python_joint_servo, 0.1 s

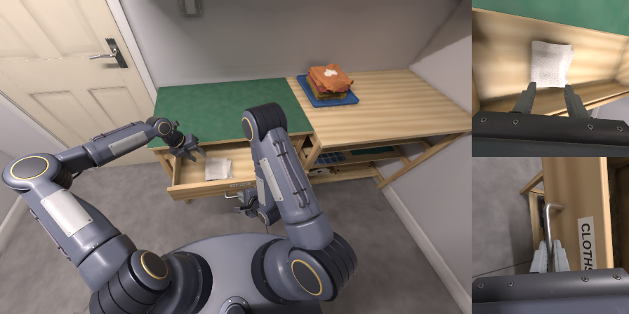R joints -24 72 -18 141 -9 -71 -76, 360 -68 703, 62 36 -70, 75 1 66, 10. L joints 37 62 61 92 -54 58 40, 515 100 818, 1 -46 -89, 2 -89 46, 45. Torso joints 447. Base. Head -7 54. Camera 45 -8 1451, 58 -7 -81, -12 -99 0
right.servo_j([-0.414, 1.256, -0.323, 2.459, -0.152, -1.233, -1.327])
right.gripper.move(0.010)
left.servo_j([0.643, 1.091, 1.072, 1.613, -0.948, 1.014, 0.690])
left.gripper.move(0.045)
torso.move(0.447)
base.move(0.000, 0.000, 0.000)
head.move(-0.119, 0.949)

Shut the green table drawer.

right.servo_j([-0.416, 1.234, -0.332, 2.430, -0.162, -1.193, -1.323])
right.gripper.move(0.000)
left.servo_j([0.640, 1.050, 1.088, 1.611, -0.923, 1.047, 0.691])
left.gripper.move(0.060)
